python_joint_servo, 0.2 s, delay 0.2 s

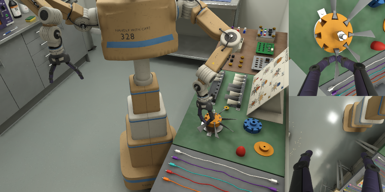R joints -15 131 20 133 -61 28 63, 272 -386 1167, 0 0 -100, 0 100 0, 126, tips 0 -74 146, 0 74 147. L joints 69 34 -106 89 -61 -30 1, 394 298 858, 19 14 -97, 77 59 23, 0, tips 0 6 145, 0 -9 146. Torso joints 640. Base. Camera 1265 -62 1809, -77 4 -63, 11 99 -8
right.servo_j([-0.263, 2.285, 0.352, 2.321, -1.065, 0.483, 1.104])
right.gripper.move(0.126)
right.move_thumb(0.000, -0.074, 0.146)
right.move_index(0.000, 0.074, 0.147)
left.servo_j([1.208, 0.587, -1.851, 1.549, -1.072, -0.529, 0.017])
left.gripper.move(0.000)
left.move_thumb(0.000, 0.006, 0.145)
left.move_index(0.000, -0.009, 0.146)
torso.move(0.640)
base.move(0.000, 0.000, 0.000)

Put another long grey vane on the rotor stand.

left.servo_j([1.184, 0.576, -1.859, 1.514, -1.036, -0.533, -0.011])
left.move_thumb(0.000, -0.017, 0.131)
left.move_index(0.000, 0.025, 0.124)
